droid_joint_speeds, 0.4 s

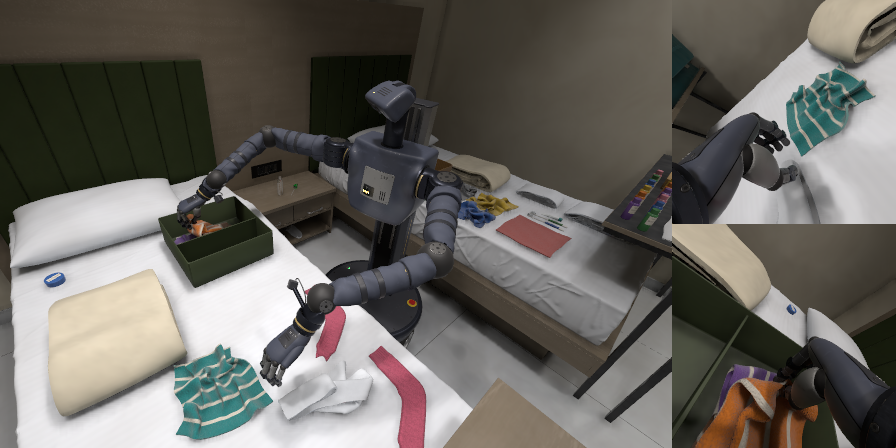R joints 93 82 -111 90 52 -37 51, 554 -574 683, 12 -11 -99, 93 -34 15, 0, tips 4 34 123, 21 44 123, 4 52 128, -13 50 123, -27 49 110. L joints 82 23 -91 57 68 -47 28, 747 134 687, 3 0 -100, -97 25 -3, 31, tips 15 -24 125, 21 -70 125, 4 -70 125, -12 -71 121, -27 -73 109. Torso joints 465. Base. Camera 1055 478 1437, -68 -47 -56, -60 79 7

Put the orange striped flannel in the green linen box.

[-0.13, -0.10, -0.01, -0.12, -0.21, 0.15, 0.25, 1.00, 0.000, 0.000, 0.000, 0.000, 0.000, 0.000, 0.000, 0.000, 0.000, 0.000, 0.000, 0.000, 0.000, 0.000, 0.000, 0.00, 0.00, 0.00, 0.00, 0.00, 0.00, 0.00, 0.68, 0.000, 0.000, 0.000, 0.000, 0.000, 0.000, 0.000, 0.000, 0.000, 0.000, 0.000, 0.000, 0.000, 0.000, 0.000, 0.000, 0.000, 0.000, 0.000]
